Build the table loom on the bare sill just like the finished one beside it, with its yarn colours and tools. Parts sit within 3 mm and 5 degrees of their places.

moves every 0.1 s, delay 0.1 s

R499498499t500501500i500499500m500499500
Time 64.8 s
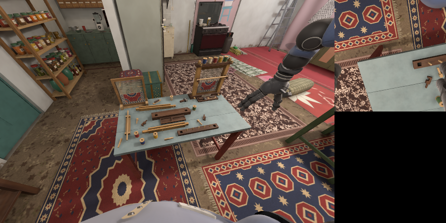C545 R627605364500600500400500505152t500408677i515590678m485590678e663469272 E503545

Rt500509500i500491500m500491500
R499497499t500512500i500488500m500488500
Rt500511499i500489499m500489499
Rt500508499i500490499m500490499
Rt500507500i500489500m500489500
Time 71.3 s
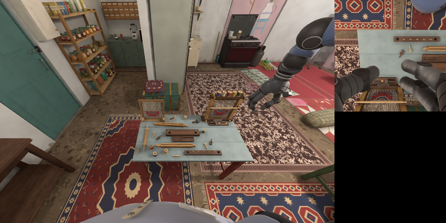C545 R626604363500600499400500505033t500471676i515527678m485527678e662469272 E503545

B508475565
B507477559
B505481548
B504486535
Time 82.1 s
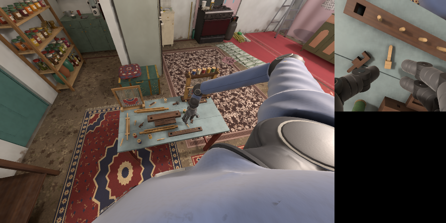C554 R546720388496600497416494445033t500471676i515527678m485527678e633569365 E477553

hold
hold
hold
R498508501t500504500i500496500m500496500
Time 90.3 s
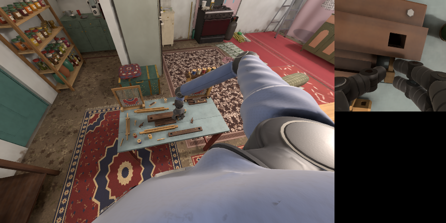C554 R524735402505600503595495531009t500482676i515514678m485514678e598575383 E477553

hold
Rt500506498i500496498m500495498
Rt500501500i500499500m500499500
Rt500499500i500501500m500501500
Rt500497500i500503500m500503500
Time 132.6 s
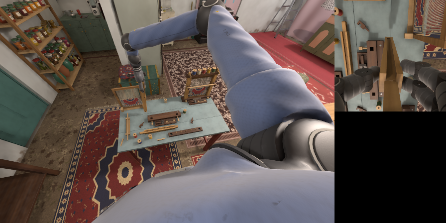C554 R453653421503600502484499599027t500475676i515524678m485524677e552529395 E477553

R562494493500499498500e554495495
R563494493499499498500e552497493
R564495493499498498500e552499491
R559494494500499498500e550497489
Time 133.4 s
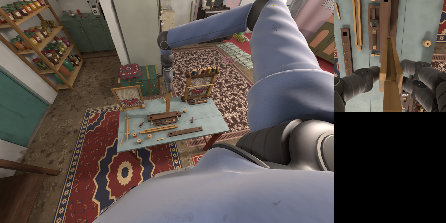C554 R504649417506600502480499598027t500475676i515524678m485524677e596525386 E477553

R526497496
R521497496
R517498497500500499500
R514499497
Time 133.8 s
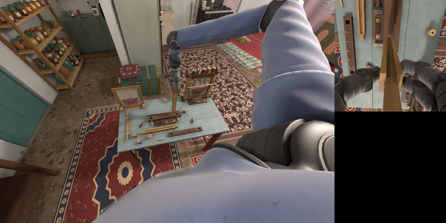C554 R514649416507600502480499598027t500475676i515524678m485524677e604525383 E477553

R510500497500500499500
R507502498
R505503498e503502499
R503502498e500501500
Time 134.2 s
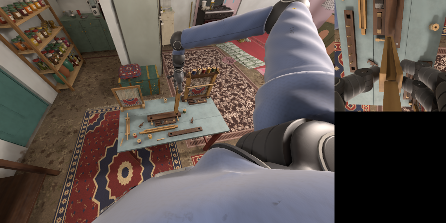C554 R520650415508600502480499598027t500475676i515524678m485524677e607526381 E477553

R501501498
R501502498
R501501498
hold
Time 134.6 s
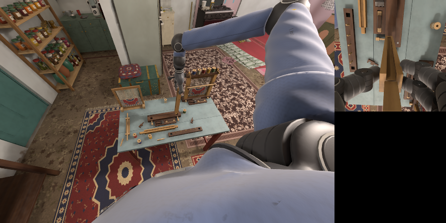C554 R521652415508600502480499598027t500475676i515524678m485524677e608527381 E477553

R499498499
hold
hold
R500499499
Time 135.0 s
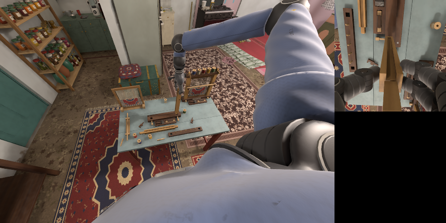C554 R521652415508600502480499598027t500475676i515524678m485524677e608527381 E477553

R501500499500499500500
R502500500
R502500500
R502500500
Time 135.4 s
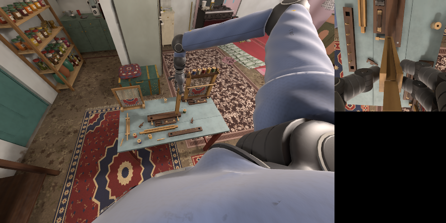C554 R522653416508600502479499598027t500475676i515524678m485524677e609528381 E477553

R502501501500499500500
R502501501
R502500500
R501499499
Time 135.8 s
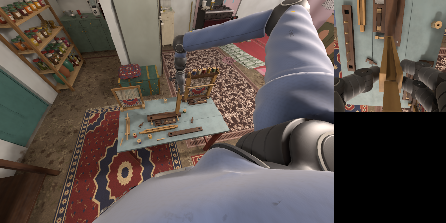C554 R523654417508600502478500598027t500475676i515524678m485524677e609528381 E477553

hold
hold
R500499499
R500500500
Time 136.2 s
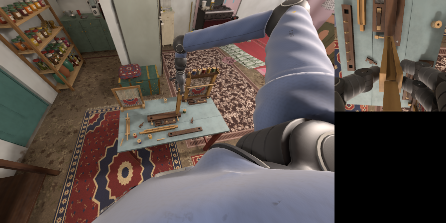C554 R523655417508600502478500598027t500475676i515524678m485524677e609528381 E477553

R500502500
R499503499
R499504498
R499503497
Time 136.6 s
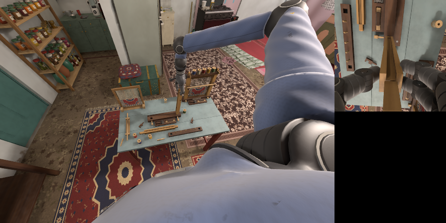C554 R523657417508600502478500598027t500475676i515524678m485524677e609530381 E477553

R498502497501500499500
R497502496
R496502495501500499500
R497501495502500499500t500513496i500488496
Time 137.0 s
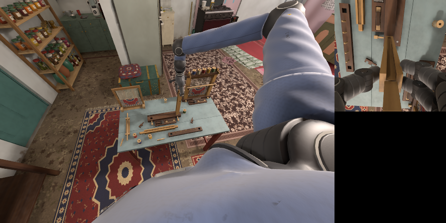C554 R523659417509600503478499598027t500475676i515524678m485524677e608530382 E477553

R497501495
R497502495501500499500
R497502496501500499500
R498503497e495501502
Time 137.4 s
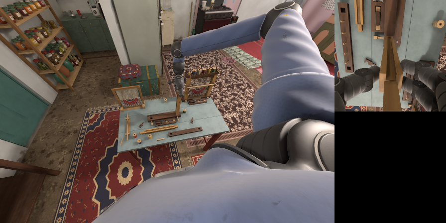C554 R522660415511599505478497598027t500475676i515524678m485524677e606531383 E477553

R499504497
R499503498
R499503498
R499503498
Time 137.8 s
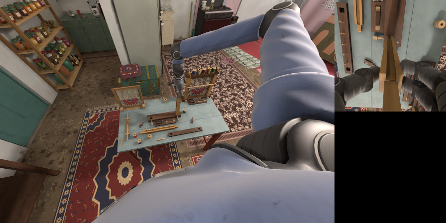C554 R521662415511599505478497598027t500475676i515524678m485524677e605531383 E477553

R499503499
R500501499
hold
hold
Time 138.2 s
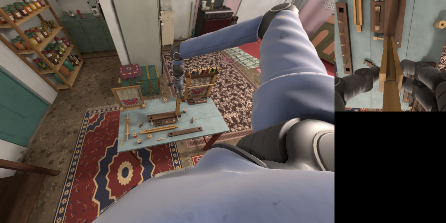C554 R521664415511599505478497598027t500475676i515524678m485524677e605532384 E477553

hold
R500498499
hold
hold
R499498498
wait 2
R500498499
hold
Rt500509497i500492497m500493498
Rt500503499i500498499m500498499
Rt500499500i500501500m500501500
Rt500498500i500502500m500502500
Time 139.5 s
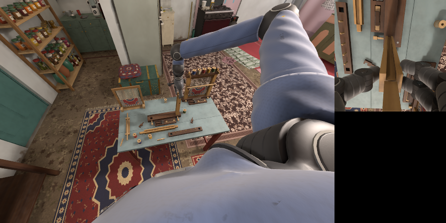C554 R522663415511599505478497598028t500474676i515525678m485525678e605532383 E477553

Rt500497500i500503500m500503500
Rt500495500i500504500m500504500
Rt500490500i500509500m500509500
hold
hold
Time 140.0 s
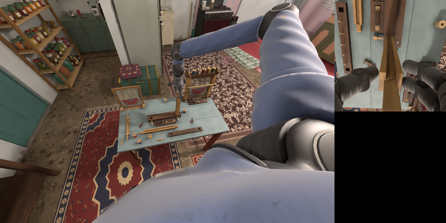C554 R522663415511599505478497598040t500468676i515530678m485530678e605532383 E477553

hold
Ri500501500
hold
hold
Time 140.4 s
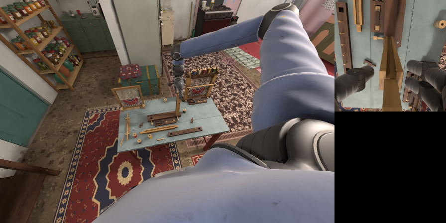C554 R522663415511599505478497598051t500463676i515536678m485536678e605532383 E477553

hold
hold
hold
hold
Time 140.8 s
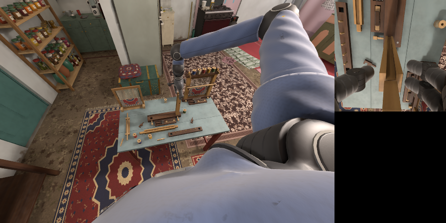C554 R522663415511599505478497598051t500462676i515536678m485536678e605532383 E477553

hold
hold
hold
hold
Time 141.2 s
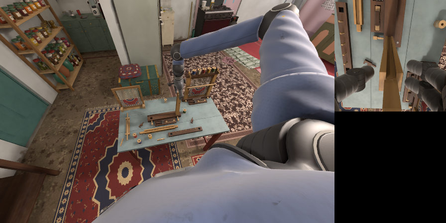C554 R522663415511599505478497598051t500462676i515536678m485536678e605532383 E477553

hold
hold
hold
hold
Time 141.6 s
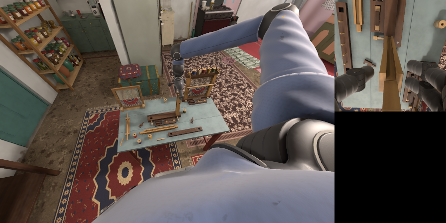C554 R522663415511599505478497598051t500462676i515536678m485536678e605532383 E477553

hold
hold
hold
R499487498t500502500i500498500m500498500
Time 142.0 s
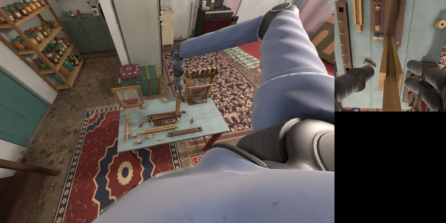C554 R522663415511599505478497598051t500462676i515536678m485536678e605532383 E477553

R498474498t500510500i500490500m500490500
R498459497t500511500i500489500m500489500
R499451496500499500500t500511500i500488500m500489500e507475493
R499455492500497500500t500504500i500498500m500498500e505466492
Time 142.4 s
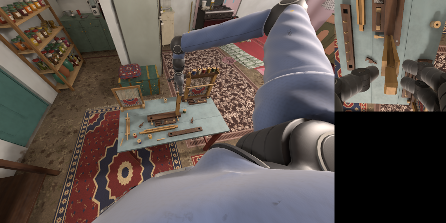C554 R521648414510599506477497597030t500473676i515525678m485525678e608524381 E477553

R499466485499494501500t500504499i500497499m500497499e505473492
R500483471498489502500t500502500i500497500m500497500e518488489
R502499459498482504500t500504500i500496500e529510487
R503523461499474507500t500503501i500496501m500497501
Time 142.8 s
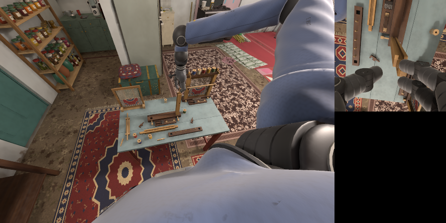C554 R522639405507600506465497593024t500476676i515522678m485523677e612517378 E477553

R503545470499469509500t500499500i500500501m500501500
R502559481499469509500t500505499i500495499m500495499e526538489
R501564490501471508500t500502500i500498500m500497500e520536491
R501566494502471508500t500504499i500496499m500497499e518538491
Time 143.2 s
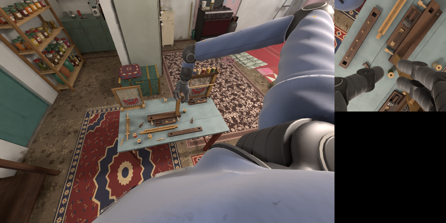C554 R522663394491599504425490565016t500481676i515518678m485519677e625533373 E477553

R502568495503471509500t500508497i500493498m500494498
R503567496505472510500t500499500i500501500m500500501
R503567495506472510500t500497502e509533493
R503567496507473509500i500504501e503529497
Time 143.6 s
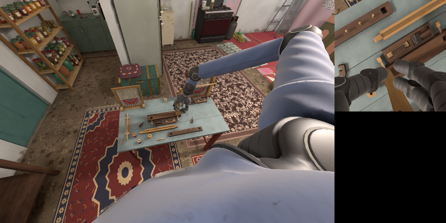C554 R522689392479598502408479532010t500483675i515516677m485517677e629545370 E477553

R502567497508473509500t500498501m500501500e498532499
R503567496509474509500e497534499
R503563497509476509500
R502552501508483507500e497538496
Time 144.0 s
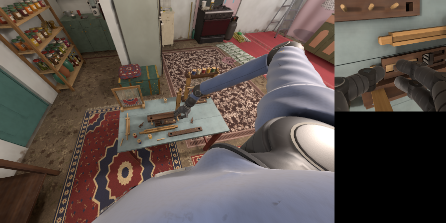C554 R522722391464593501408465486016t500480677i515518678m485518678e626563371 E477553

R501539504505491504500e501538492
R500528504503496502500e501533492
R500517504e502523493
R499507502e502513495
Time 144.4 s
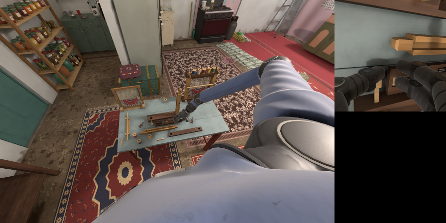C554 R522734393460592501411462477016t500480677i515518678m485518678e626573369 E477553

hold
R500499499
hold
hold
hold
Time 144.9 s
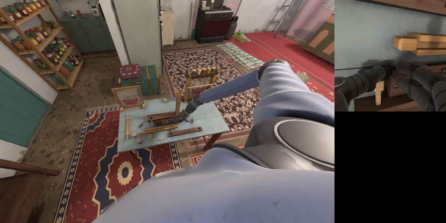C554 R522736394460592502411462477016t500480677i515518678m485518678e627577368 E477553

hold
R499498500
R497497501500499501500
R497496502
R498497503499500500500
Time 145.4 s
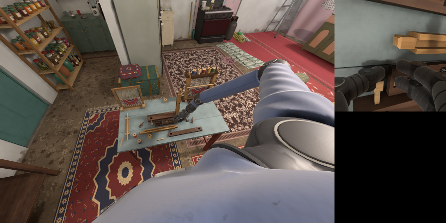C554 R521735394459591501411461476016t500480677i515518678m485518678e627576368 E477553

R498498504
R498498504
R498498504
R498498504
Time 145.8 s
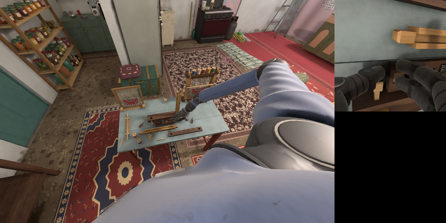C554 R521735397460592501411461477016t500480677i515518678m485518678e625576369 E477553

R499498504
R499498504
R498498505
R498498505
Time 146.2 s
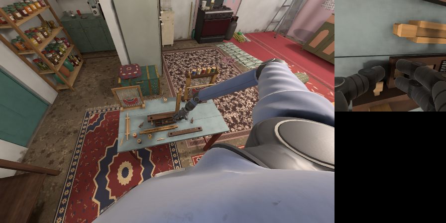C554 R520735399460591501411461477016t500480677i515518678m485518678e624577369 E477553

R499498504
R499498504
R499498504
R499498504
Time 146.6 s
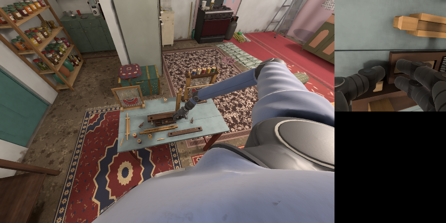C554 R520735401460592500411461477016t500480676i515518678m485518678e624577370 E477553

R498498505
hold
R500498499
hold
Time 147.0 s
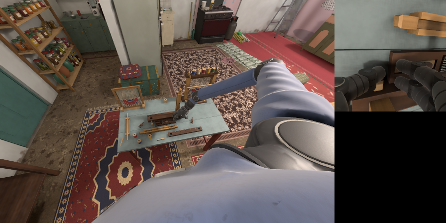C553 R520735401460592500411461477015t500481676i515518678m485518678e624577370 E477553

hold
R499498500
Rt500499501
hold
R499497499t500494500i500505500m500505500
R501489492t500484500i500513500m500513500
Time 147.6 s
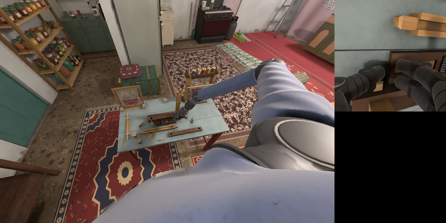C554 R520735401460592501411461477016t500480677i515518678m485518678e624577370 E477553

R501481483t500483499m500512500
R494476478501500498500t500490500
R480475476500500497500t500499500
R461481471499500494500t500503500e476498517
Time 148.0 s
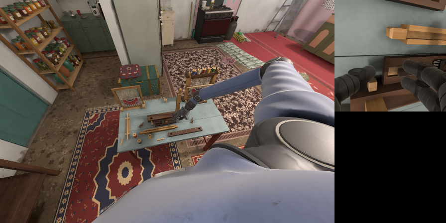C554 R519728395461592501411462477043t500464676i515530678m485530678e628574367 E477553

R446490466499500491500e454504529
R438493463499500490500e440508533
R438493462499501490500e433511531
R442494462499501490500e435521523
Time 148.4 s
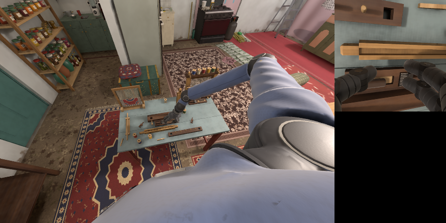C554 R499723381471596501407472477042t500467676i515531678m485531678e611575378 E477553

R443494462499500490500e440539512
R446494464499500491500e440541507
R448494466499500491500
R453495471499500492500
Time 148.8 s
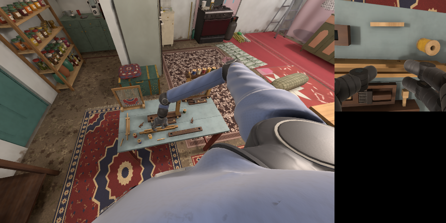C554 R476721365485599500404485478042t500467676i515531678m485531678e584588385 E477553

R459498475500501493500
R472502482500501495500
R484506489500500497500
R494505494
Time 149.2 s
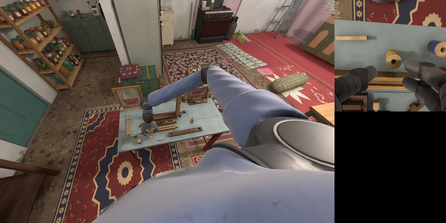C554 R459721354496600499402496479042t500467676i515531678m485531678e556594387 E477553

hold
hold
hold
R500507499
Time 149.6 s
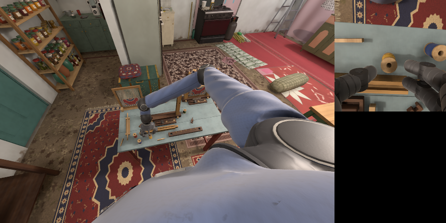C554 R458722354496600499402496479042t500467676i515531678m485531678e555595387 E477553

R501516498e500507497
R501523498
R500524499500500500500
R501520498
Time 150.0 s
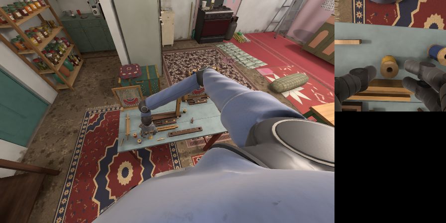C554 R458730354496600499402496479042t500467676i515531678m485531678e554600385 E477553

R500513499
R500505499
hold
R499499499
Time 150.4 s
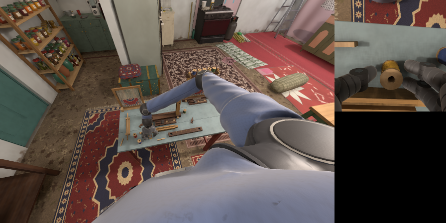C554 R458735353496600499402496479042t500467676i515531678m485531678e554602384 E477553

R499499499
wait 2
Rt500505500i500496500m500495500
hold
Ri500496500m500495500
Rt500505500i500496500m500495500
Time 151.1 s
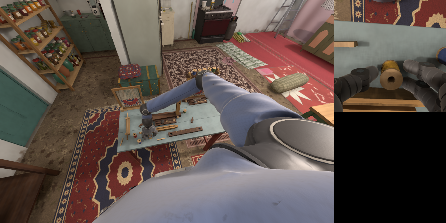C554 R458735353496600499402496479035t500471676i515529678m485528678e554602384 E477553

Ri500496500m500495500
Rt500504500i500496500m500495500
Rt500505500i500496500m500495500
Rt500499500i500496500m500501500
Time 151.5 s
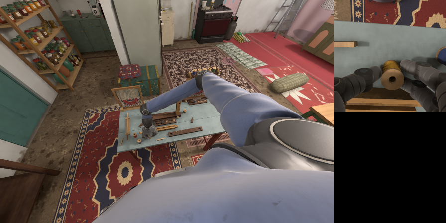C554 R458735353496600499402496479026t500475676i515524678m485523678e554602384 E477553

Rt500501500i500501500m500499500
Rt500504499i500499500m500497499
Rt500508498i500497499m500494498
Rt500506498
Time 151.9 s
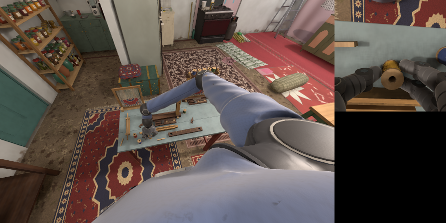C554 R458735353496600499402496479025t500475677i515524678m485523678e554602384 E477553

Rt500506498i500495498
hold
Ri500495499m500494499
hold
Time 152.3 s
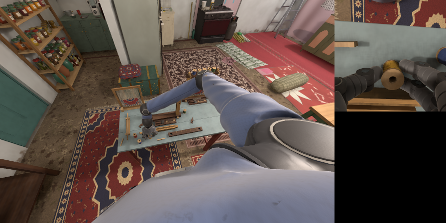C554 R458735353496600499402496479023t500477677i515523678m485522678e554602384 E477553

hold
R503488500m500494498
R508477502t500506498
R524476508e527480506
